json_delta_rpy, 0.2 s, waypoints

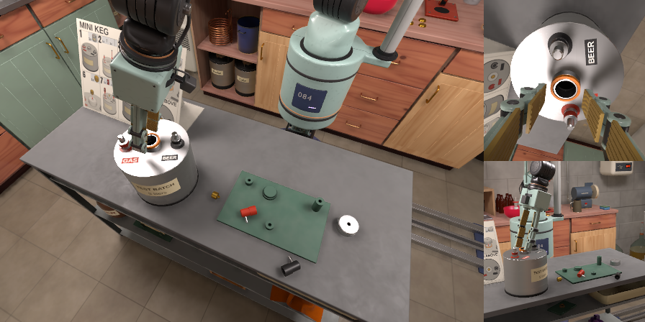R 690 -323 216, 8 -34 -94, 97 23 0, 61. Camera 960 50 671, -53 -22 -82, -40 92 1

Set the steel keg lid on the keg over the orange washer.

{"arm": {"position": {"x": -0.8, "y": 3.5, "z": 14.0}, "rotation": {"roll": 0.1, "pitch": 0.0, "yaw": 0.0}}}
